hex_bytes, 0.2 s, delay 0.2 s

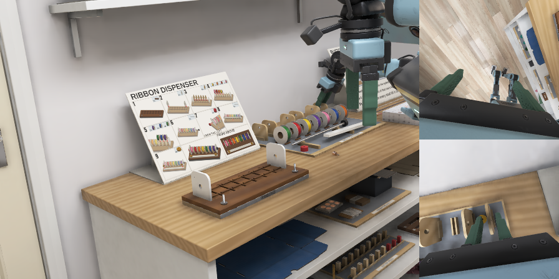R 422 453 1990, -34 87 36, 73 0 69, 28. L 239 204 815, 0 100 0, 6 0 100, 110. Base. Camera 523, -2 28 96, 100 8 0

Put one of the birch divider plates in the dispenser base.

7EC80481D800800800BED800800800800800800000800800800
